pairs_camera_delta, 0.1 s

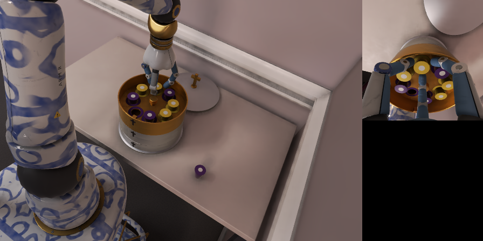R -73 -109 765, -14 63 77, 73 59 -35, 38, tips 0 -27 146, 23 14 147, -23 13 147. Base. Camera 664, 14 -63 -77

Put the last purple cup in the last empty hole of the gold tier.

position x=+9 y=-5 z=-22 rotation rx=+0.2 ry=-1.0 rz=-1.2 grip=+1 thumb thumb_x=+0 thumb_y=+0 thumb_z=+0 index index_x=+0 index_y=+0 index_z=+0 middle middle_x=+0 middle_y=+0 middle_z=+0 | base forward=+0 left=+0 turn_left=+0.0
